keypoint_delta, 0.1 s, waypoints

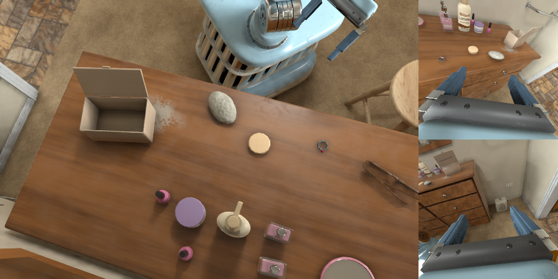R -316 740 1001, -31 40 -87, -93 6 36, 94. L 182 689 423, -69 46 -56, -67 -12 73, 94. Camera 1679, -7 96 28, 100 7 0

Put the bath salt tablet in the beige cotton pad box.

R500500500500500500500500500 L421474473538550461583551517
